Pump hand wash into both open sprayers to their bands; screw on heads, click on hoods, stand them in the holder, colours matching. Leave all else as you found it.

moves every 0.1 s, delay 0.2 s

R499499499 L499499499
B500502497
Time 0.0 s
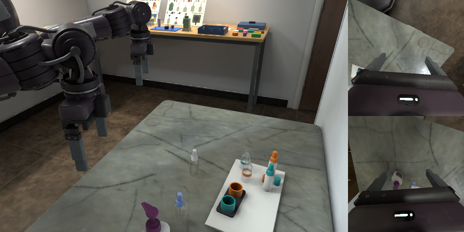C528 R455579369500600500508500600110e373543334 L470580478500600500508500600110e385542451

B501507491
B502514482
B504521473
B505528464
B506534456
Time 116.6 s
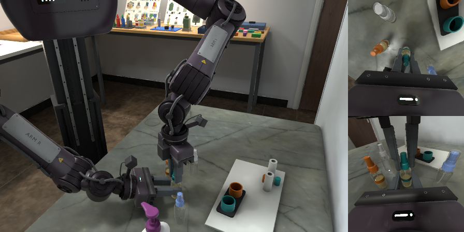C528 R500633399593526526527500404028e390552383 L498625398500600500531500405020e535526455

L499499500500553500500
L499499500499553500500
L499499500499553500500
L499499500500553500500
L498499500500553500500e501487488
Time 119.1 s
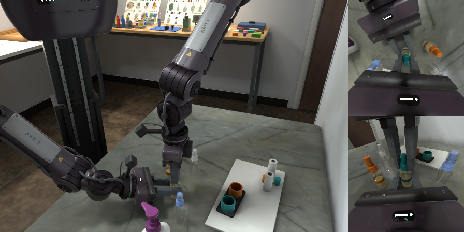C528 R500633398593526525526500403027e390552383 L497625398500600500517500599019e534503437

L500499502
hold
R498499501 L500499501500502499500
hold
hold
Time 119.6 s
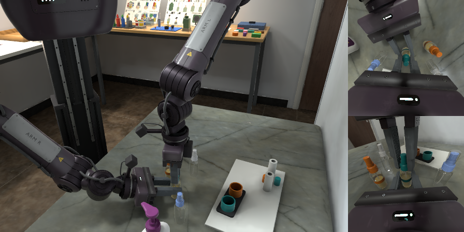C528 R500633399593526525526500403027e390552383 L498625398500600500517501599019e535503437

L500499501500501500511
hold
hold
L499499501
hold
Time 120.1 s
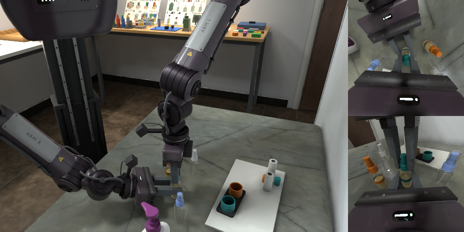C528 R500633399593527525526500403027e390552383 L498625398500600499517501599027e535503437

hold
L499496500
L499490501
L499482501
L500472500
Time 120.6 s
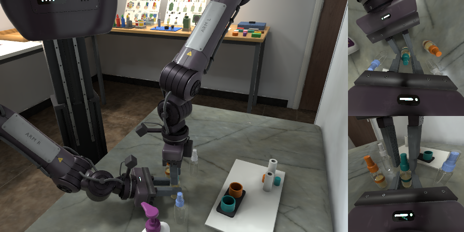C528 R500633399593526526527500404027e390552383 L498624398500600499518501598030e535502437

L507472501500493500500
L520482503500479500500
L530492504501467500500
L536497504501462500500
L538500505500460500500e509501522
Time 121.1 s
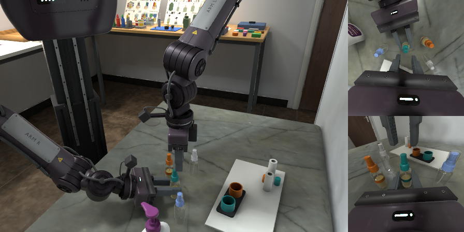C528 R500633399593526526527500404027e390552383 L504613399500600499496501600030e540496446

R499499500 L538500504500459500500
L538499504500460500500
L537499505500460499500
L537499505500460499500
L538499504500460500500
